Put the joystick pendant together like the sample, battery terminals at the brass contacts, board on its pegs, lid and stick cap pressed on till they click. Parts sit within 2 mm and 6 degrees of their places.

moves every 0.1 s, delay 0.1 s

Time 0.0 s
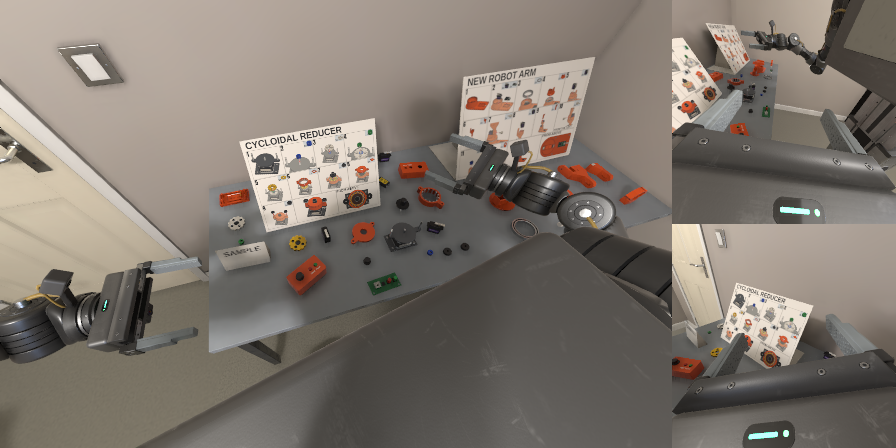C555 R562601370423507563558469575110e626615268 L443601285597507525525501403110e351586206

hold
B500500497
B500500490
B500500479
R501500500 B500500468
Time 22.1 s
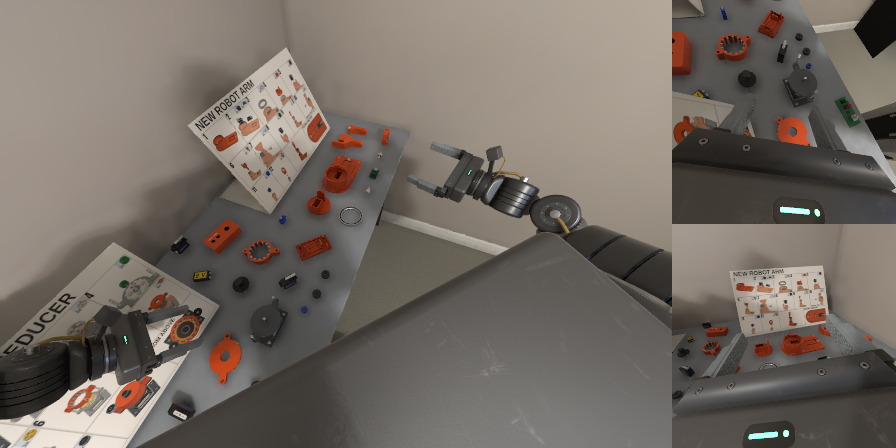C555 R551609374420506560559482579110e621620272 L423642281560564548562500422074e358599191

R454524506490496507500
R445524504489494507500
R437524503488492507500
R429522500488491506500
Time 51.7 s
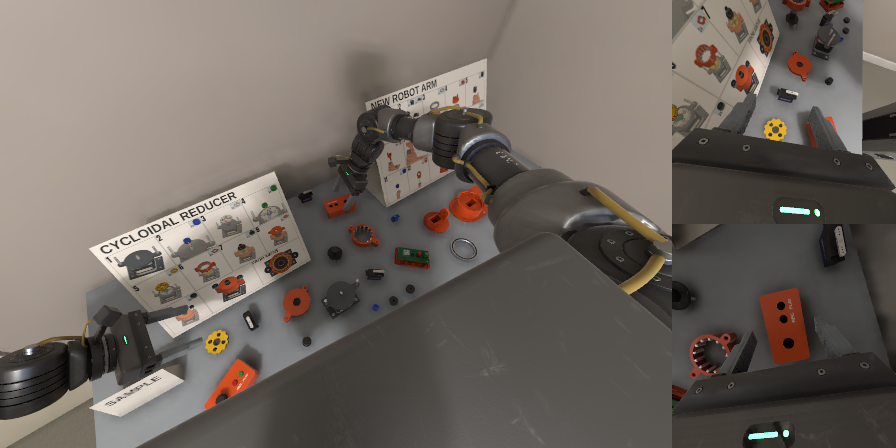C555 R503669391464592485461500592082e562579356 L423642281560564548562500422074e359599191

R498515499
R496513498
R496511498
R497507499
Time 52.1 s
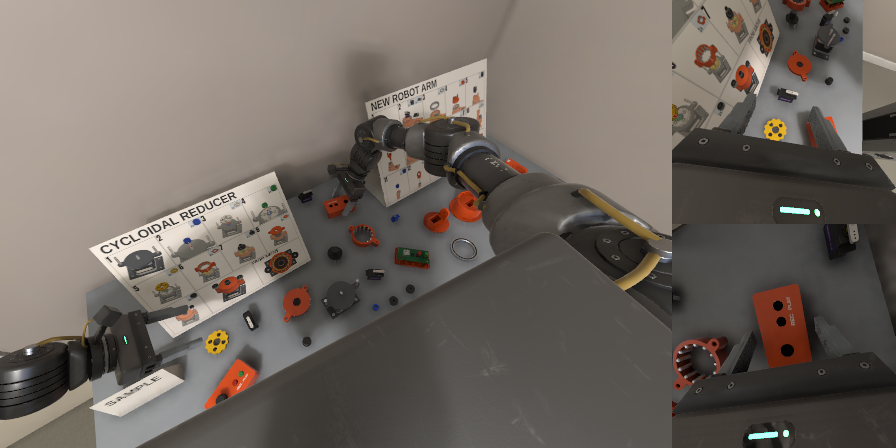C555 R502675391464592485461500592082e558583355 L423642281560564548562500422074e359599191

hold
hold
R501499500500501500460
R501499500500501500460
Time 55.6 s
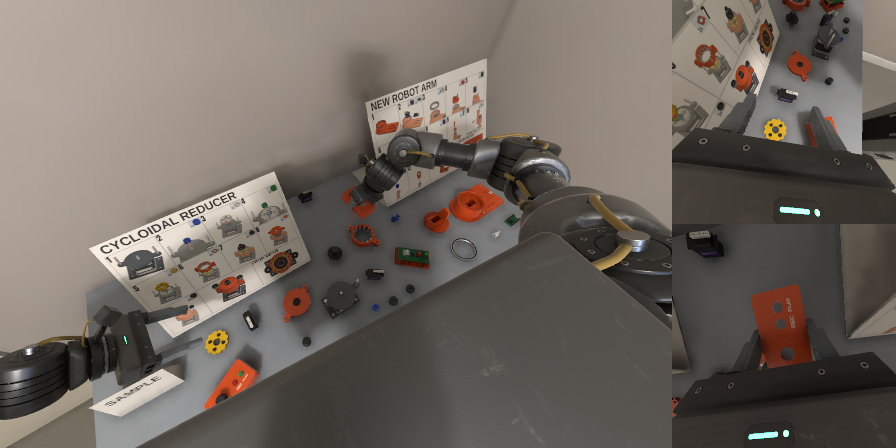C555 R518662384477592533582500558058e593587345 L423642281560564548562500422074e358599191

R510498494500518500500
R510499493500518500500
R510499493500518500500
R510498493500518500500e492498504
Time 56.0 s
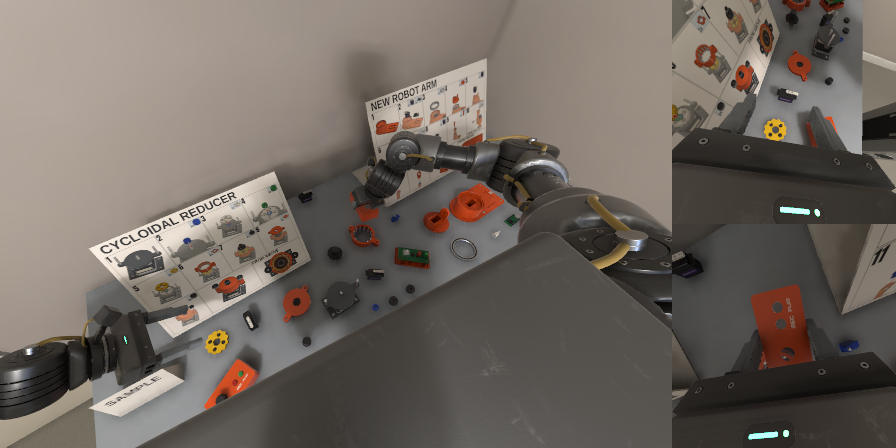C555 R523662382486592538594500534058e592588345 L423642281560564548562500422074e359599191

R511498493500519500500e490493507
R511498494499519500500e488489509
R510498493499518499500e487489510
R510498493499518499500e486489510
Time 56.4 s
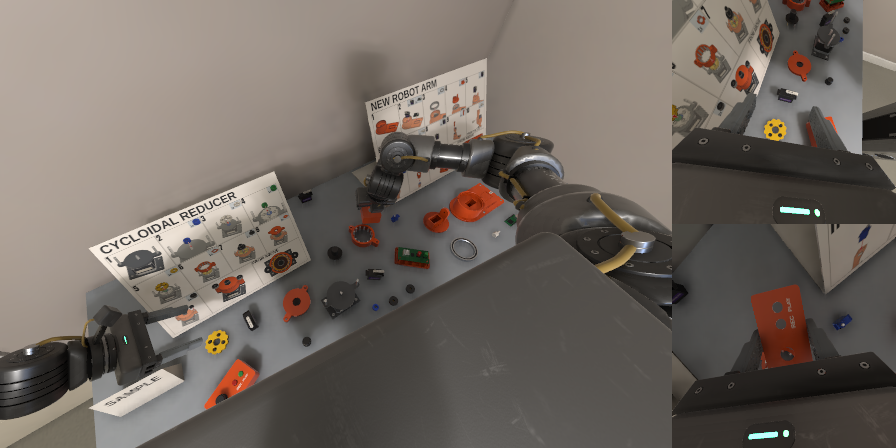C555 R527661379497592540600501506058e589585347 L423642281560564548562500422074e358599191

R510498493500518500500e486486510
R510498493500519500500e485480512
R510498492499519500500e482476512
R510498493499519500500e482476511
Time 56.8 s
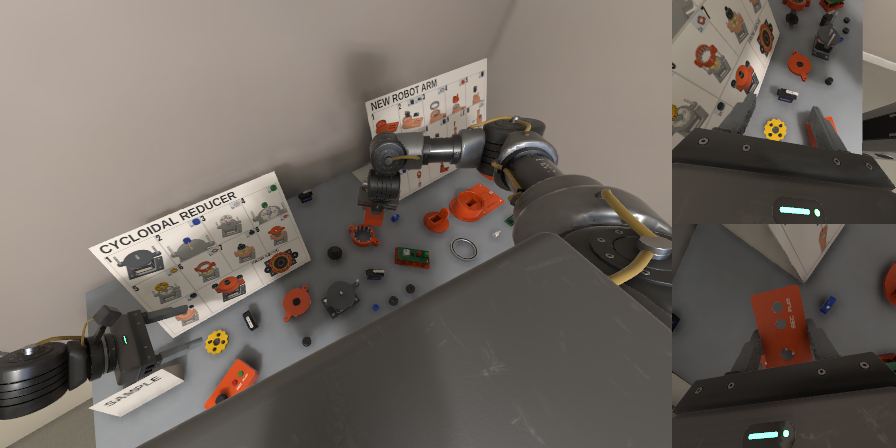C555 R532660375508592539598501479058e583579352 L423642281560564548562500422074e358599191

R510498493500518500500e483480509
R510498492500518500500e483482508
R510497493499519500500e485482507
R510497493499519500500e485485505
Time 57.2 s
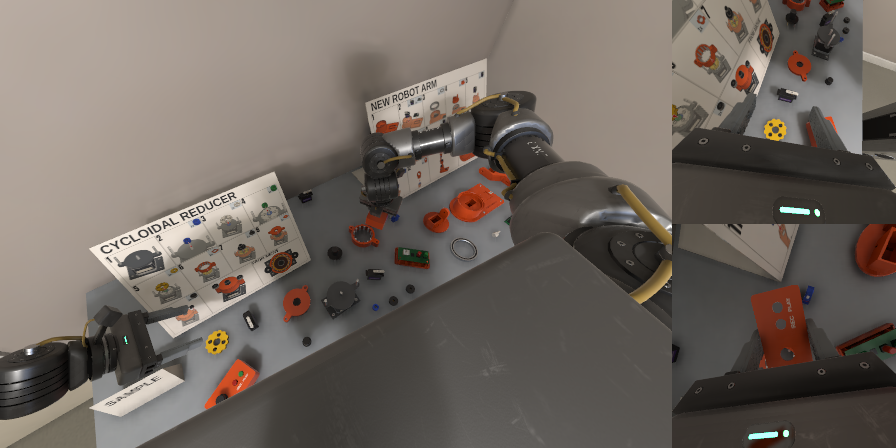C555 R536659372518592536589501453058e577570356 L423642281560564548562500422074e359599191

R510498493500518499500e486489504
R509499492500518500500e488491503
R509499492500518500500e490490503
R509499493499518500500e490487503
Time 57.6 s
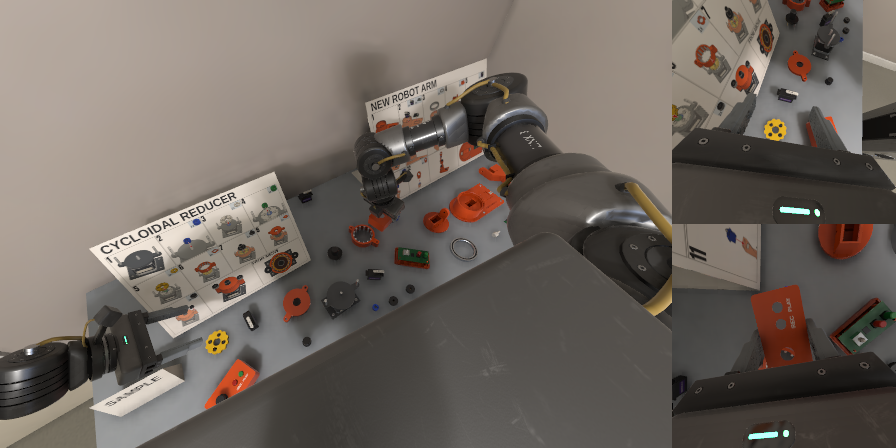C555 R540659369527592529572501431058e572564358 L423642281560564548562500422074e359599191

R509500493499518500500e491490502
R508500492500518500500e493490502
R508500492500518500500e495489502
R508501492500518500500e495489502
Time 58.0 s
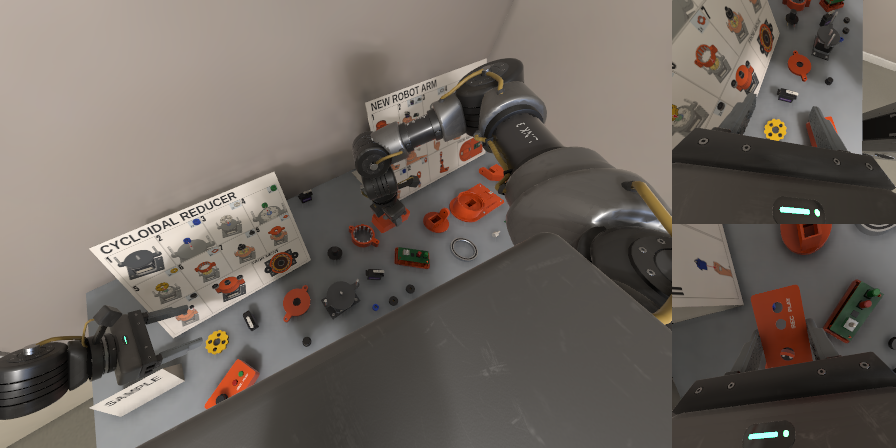C555 R544659366534592521551501414058e568560359 L423642281560564548562500422074e359599191

R508501493500518500500e497492501
R508501493499517500500e498494500
R508501493499516500500e500495500 Le500499500
R508503493500516500500
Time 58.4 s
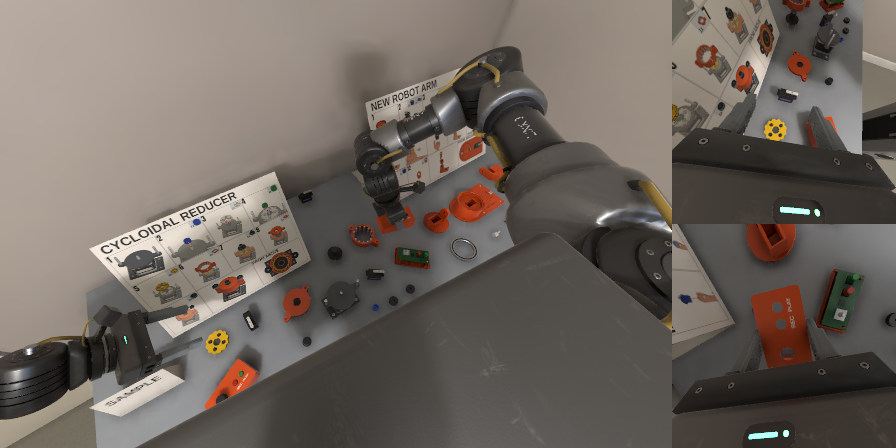C555 R548660363538592510526500403058e567557359 L423643281560564548562500422074e359599191

R507503493500516500500
R507502493500516500500
R507503493500515500500
R506502495500513500500
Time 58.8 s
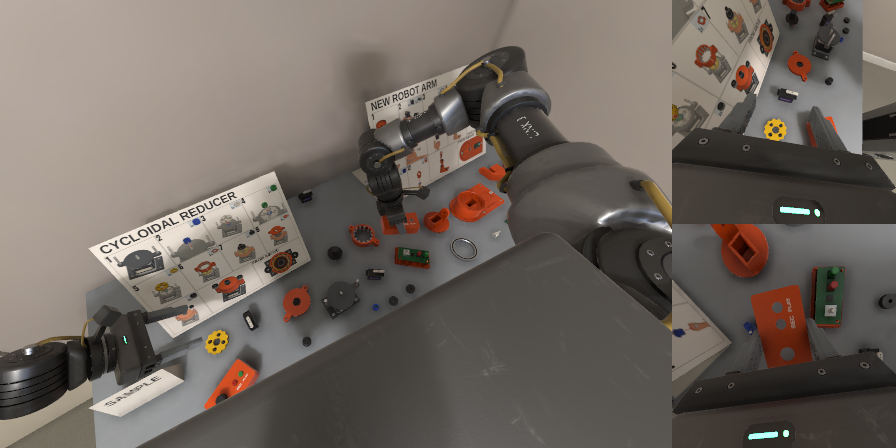C555 R551660360539592501502500400058e569557359 L423642281560564548562500422074e358599191

R504502496500510500500
R503502497500507500500
R502501498500505500500
hold
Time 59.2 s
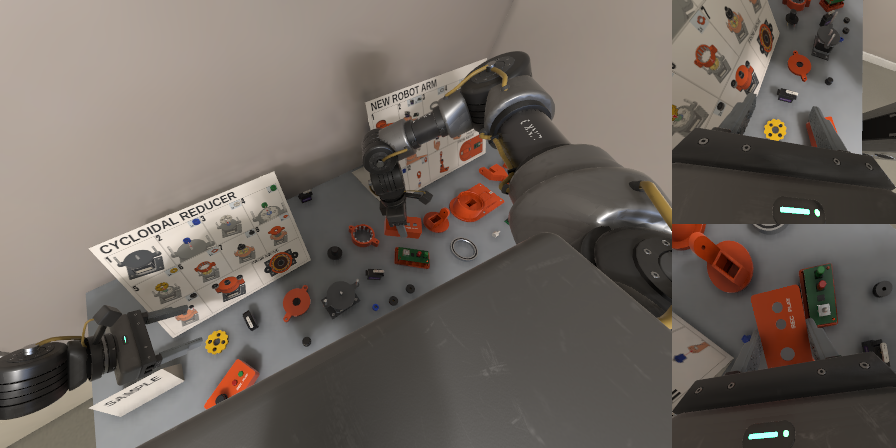C555 R553661358539592495486500401058e571558359 L423642281560564548562500422074e358599191

R500500499500501500500
hold
hold
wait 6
R504499492
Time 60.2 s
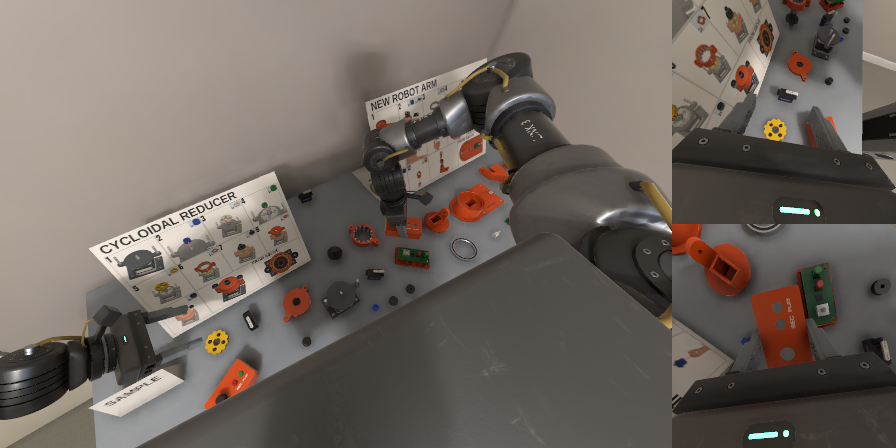C555 R553661358539592494484500401058e571558359 L423642281560564548562500422074e358599191

R509499483
R511500477500500501500
R512500476e513500497
R511500477e508500498
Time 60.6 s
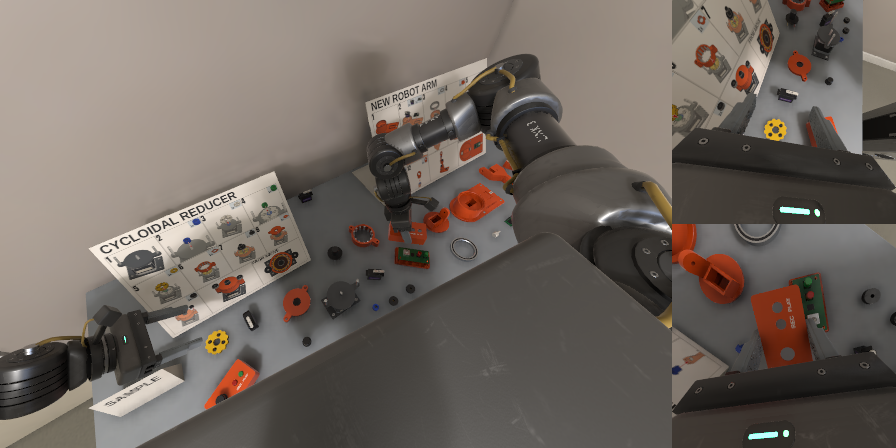C555 R556661352538592494484501401058e575559358 L423642281560564548562500422074e358599191

R510501478
R508503482
R506505486499500500500
R504510492
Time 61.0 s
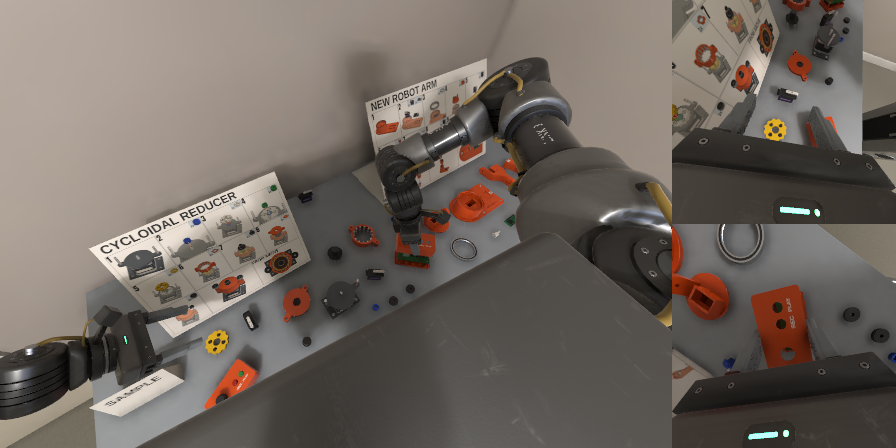C555 R560662343538592494484501401058e579560357 L423642281560564548562500422074e359599191

R502513496
R501513499
R500511500
R499507500
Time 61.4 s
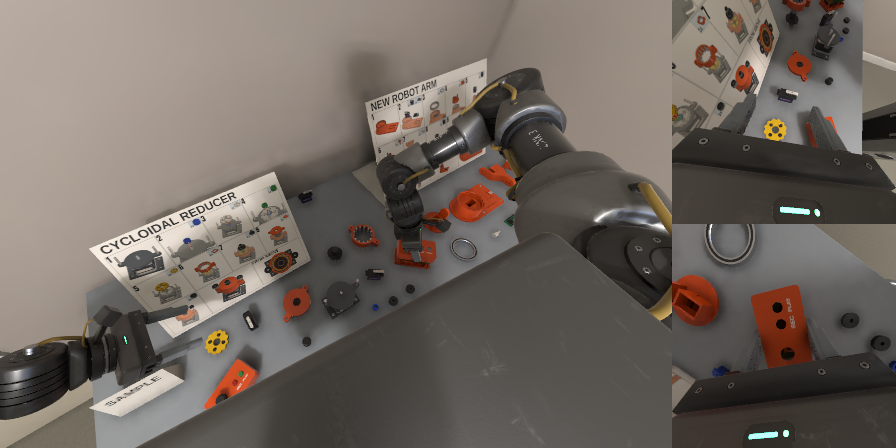C555 R561667340538592493484500401058e579564356 L423642281560564548562500422074e358599191

R500505500
hold
hold
hold
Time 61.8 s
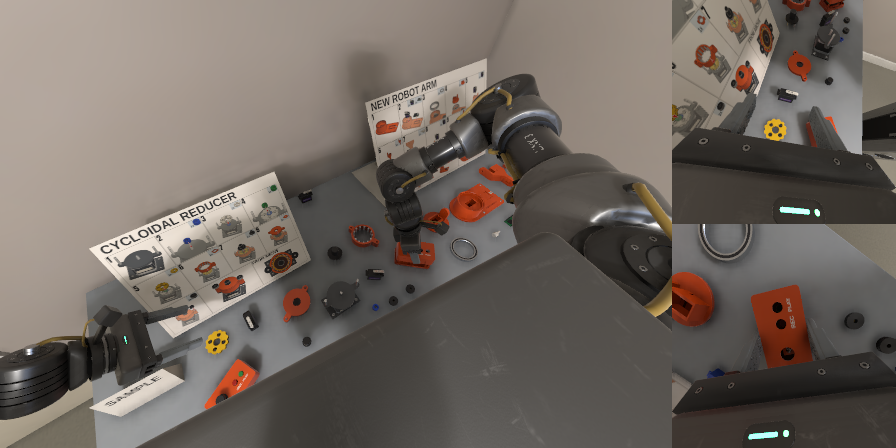C555 R561670340538592493484500401058e578566356 L423642281560564548562500422074e358599191

hold
R499500500501499500500
R499501500
R500504499
R500505500
